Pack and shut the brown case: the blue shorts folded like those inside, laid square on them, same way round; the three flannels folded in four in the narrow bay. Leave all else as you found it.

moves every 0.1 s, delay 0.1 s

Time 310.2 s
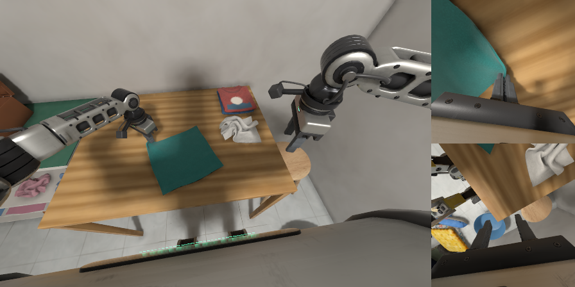C556 R552586312500600500520500598051e618535282 L429631345500600500414500550003e401560281 E492555

R499500501 L502500502 B500500503
R498500501500499500500 L503500502500501500500 B500500506
R497500502 L503500502 B500500509
R496500502500499500500 L505500502500501500500 B500500512
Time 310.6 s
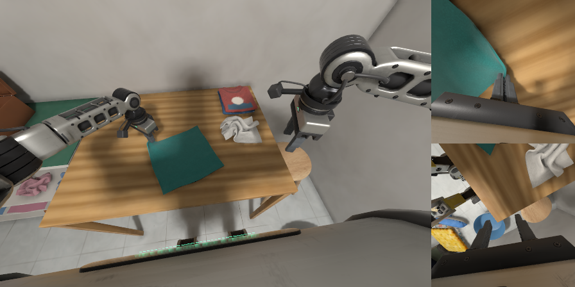C556 R552586312500600500519500598051e618535283 L430631346500600500414500551003e402560281 E492555

R496500502500499500500 L507500504500502500500 B500500514
R496500502500499500500 L509500505500503500500 B500500516
R497500502500499500500 L511500506500503500500 B500500518
R497500501500499500500 L513500507500503500500 B500500520
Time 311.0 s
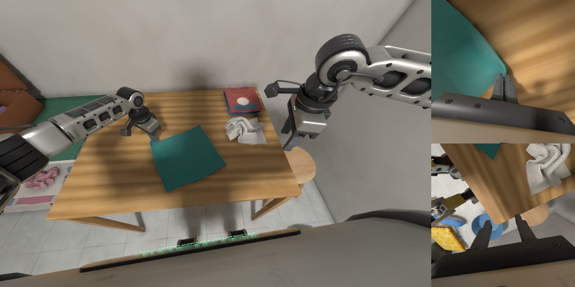C556 R550586313500600500518500598051e616536285 L433631348500600500416500554003e405560283 E492555

R498500501500499500500 L515500508500503500500 B500500521
R498500501 L516500508500504500500 B500500521
L517500509501504500500 B500500522
R499500501 L518500509501504500500 B500500523
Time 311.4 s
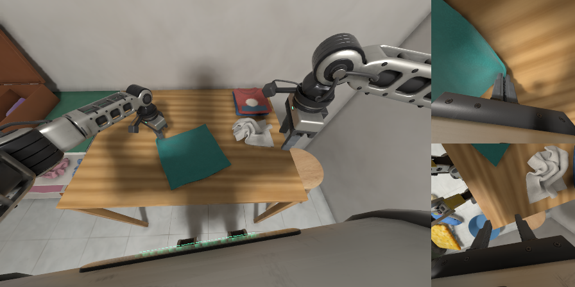C556 R549586313500600500516500599051e616536286 L439631351500600499418500558003e410560287 E492555

R499500501500499500500 L519500508500505500500 B500500522
R500500500 L520500508500505500500 B500500522
L520500508500504500500 B500500521
R501500499500501500500 L519500508500504500500 B500500520
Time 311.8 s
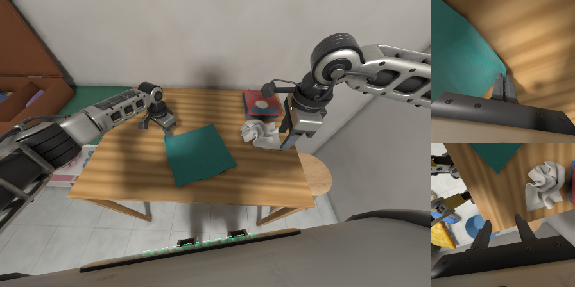C556 R549586313500600500515500599051e615536287 L447631354500600500422500562003e418560290 E492555

R501500499 L519500507500504500500 B500500518
R502500499 L518500506500504500500 B500500517
R502500499 L517500506500504500500 B500500515
R502500499500501500500 L515499505501504500500 B500500513
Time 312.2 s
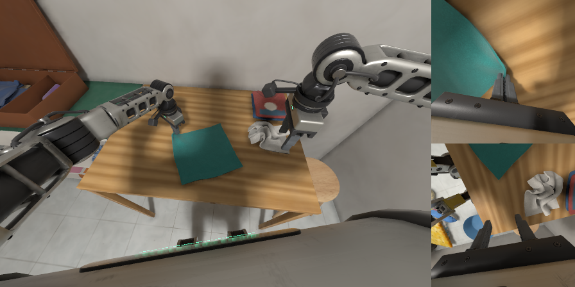C556 R549586313500600500516500599051e616536286 L456631358500600500426500567003e427560294 E492555

R503500498 L513499504501503500500 B500500510
R503500498500501500500 L511500503500502500500 B500500507
R504500498500501500500 L510500503500502500500 B500500505
R504500498500501500500 L508500502500502500500
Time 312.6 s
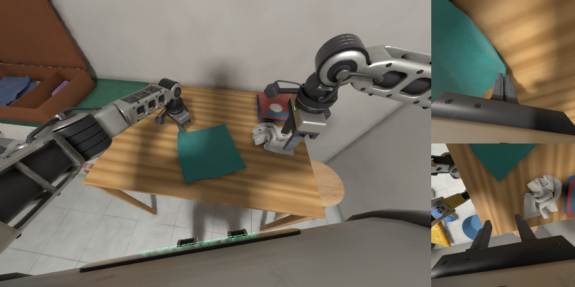C556 R551586312500600500518500598051e617536284 L462631360500600500429500571003e433559296 E492555

R503500498500501500500 L506500501
R502500499500501500500 L505500501500501500500
R502500499500501500500 L503500501
hold
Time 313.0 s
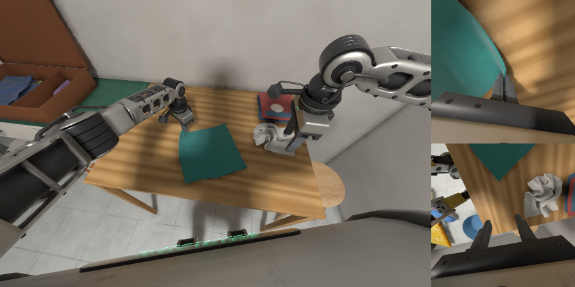C556 R552586312501600500519500598051e618535283 L465631360500600500431500572003e436559296 E492555

hold
hold
R500501500
R500504500e500504500 L500499500e497503500
R500508500e500509500 Le495506501
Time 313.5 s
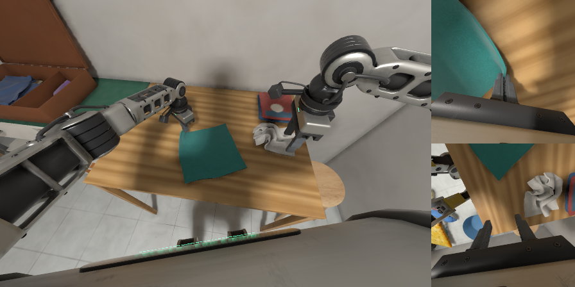C556 R552586311500600500520500598051e618535282 L465630360500600500431500572003e436559296 E492555

R500511500e500512500 Le494507501
R500513500e500514500 Le494508501
R500516500e500516500 Le493510501
R500518500e500518500 Le493512502
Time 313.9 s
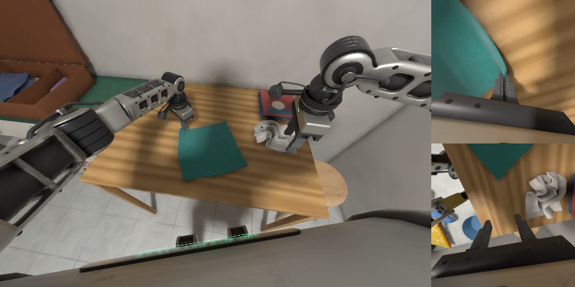C556 R552586311501600500520500598051e618535282 L465625360500600500431500572003e434556297 E492555

R500519500e500519500 Le493512502
R500519500e500520500 Le494512502
R500519500e500520500 Le494512502
R500519500e500519500 Le495512502
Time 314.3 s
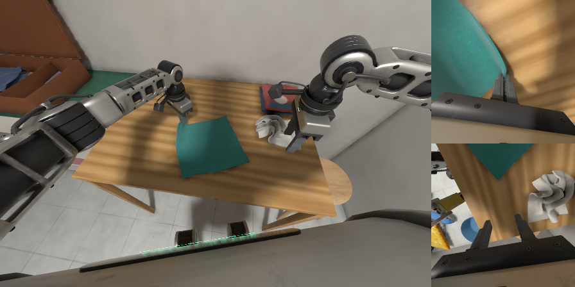C556 R552586311501600500520500598051e618534282 L465616361500600500431500572003e431553297 E492555

R500518500e500518500 L500500500e496511502
R500516500e500516500 Le497509501
R500513500e500513500 Le498507501
R500511500e500510500 Le499506501
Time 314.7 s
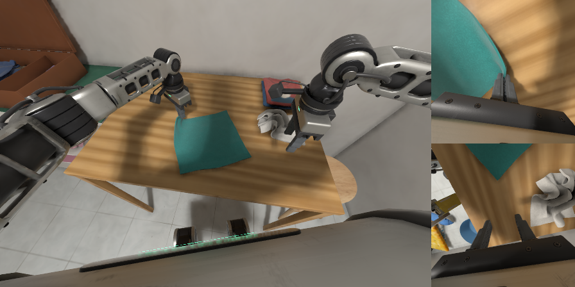C556 R552586311501600500520500598051e618535282 L465608361500600500431500572003e429550298 E492555

R500508500e500508500 L500501500
R500504500 L500501500
hold
hold
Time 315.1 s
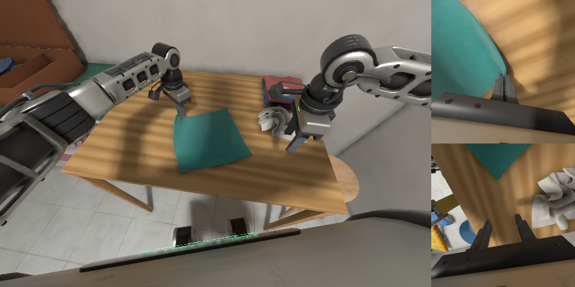C556 R552586311501600500520500598051e618535282 L465605360500600500431500572003e428549298 E492555

hold
R490504515500499500500
R481508530500497500497
R477509535500496500500
R478508535500497500500
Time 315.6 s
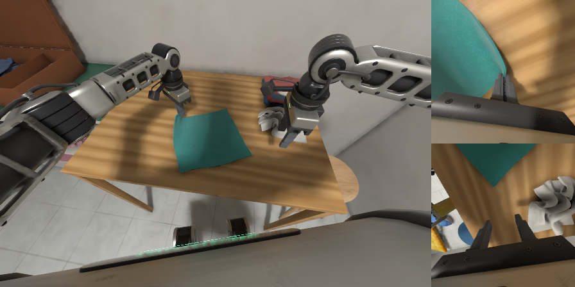C556 R549587316500600500518500598051e613537289 L465606361500600500431500572003e428549299 E492555

R478508535501497500500
R477508535501496501500
R477508534501496501500
R478508535501497500500
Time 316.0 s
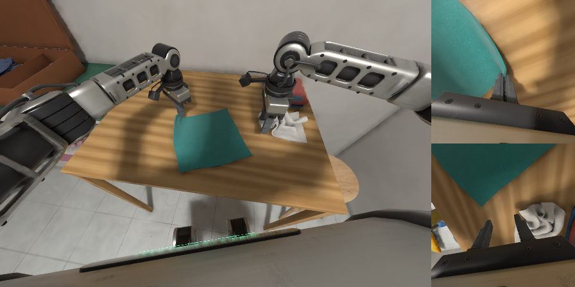C556 R539591331501600499513501599048e602541300 L465606360500600500431500572003e428549298 E492555

R478508535501497500500
R478509535500496501500
R479511534499492503500
R480513532499489505500
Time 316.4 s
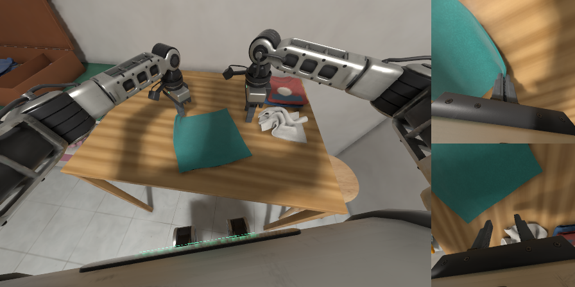C556 R528595349500600499507501600048e588543309 L465606360500600500431500572003e428549298 E492555

R481514532499488506500
R482513532498488506500
R482513532498488506500
R482513530498488506500
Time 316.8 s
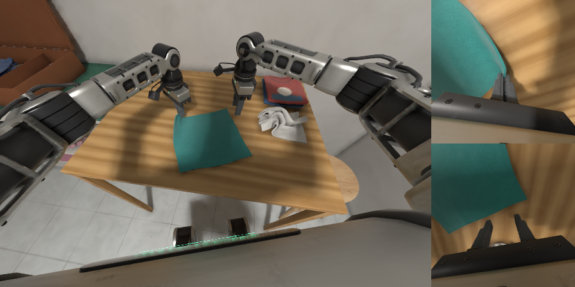C556 R520601363492600495489505599048e574545314 L465606360500600500431500572003e428549298 E492555

R489515518
R497516506501498501500
R501516501
R500515501
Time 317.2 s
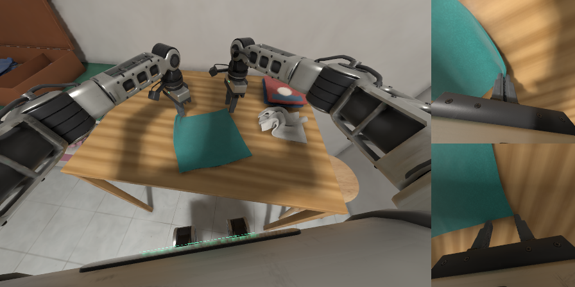C556 R515607371488599491478506597048e561546316 L465606360500600500431500572003e428549298 E492555

R499509501
R500503500
R500500500500500500497
hold
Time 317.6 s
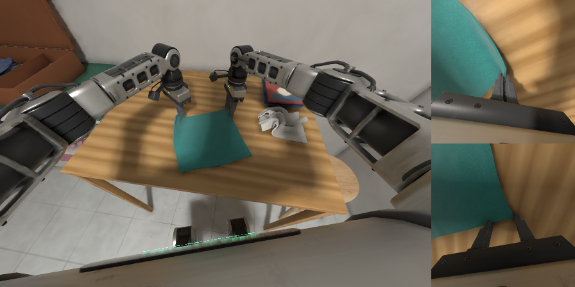C556 R515612371488599492478505597048e560548315 L465606360500600500431500572003e428549298 E492555

R500500500
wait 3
R500501500
R500502500
hold
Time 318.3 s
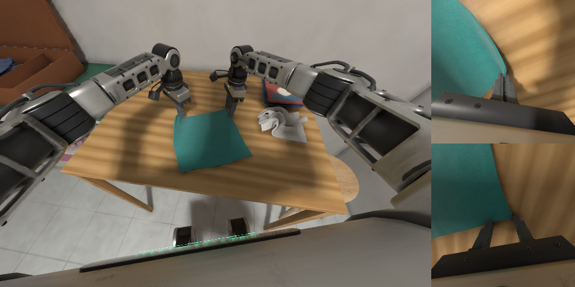C556 R515612371488599492478505597045e560548316 L465606360500600500431500572003e428549298 E492555

hold
hold
R500501499500500500492
R501502497
R501502496500500500490
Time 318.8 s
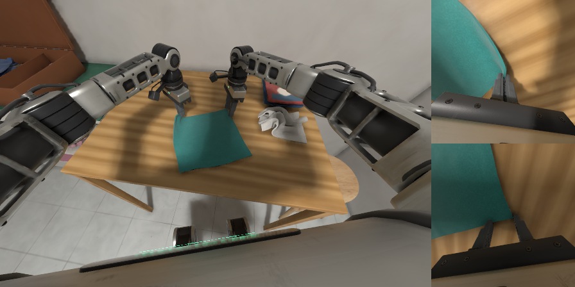C556 R515612371488599492478505597036e561548315 L465606360500600500431500572003e428549298 E492555

R501502496499500500490
R501502496499500500490
R502502496500500500490
R502502496500500500490
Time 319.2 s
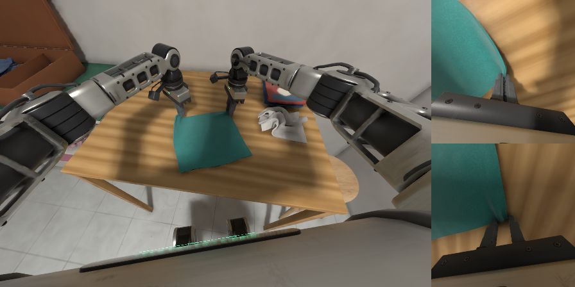C556 R515612369487599492478505597017e563549315 L465606361500600500431500572003e428549298 E492555

R501503496500500500493
R501502497499500500492
R501502498499500499495
hold
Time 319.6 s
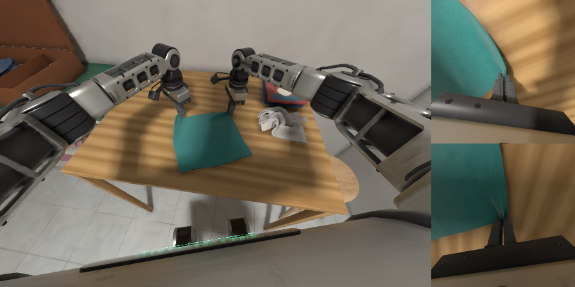C556 R516612368487599492478505597004e565549315 L465606361500600500431500572003e428549299 E492555

R500502500500500500500
hold
R500503500
hold
hold
hold
R500502500
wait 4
R500503500
hold
hold
hold
R500502500
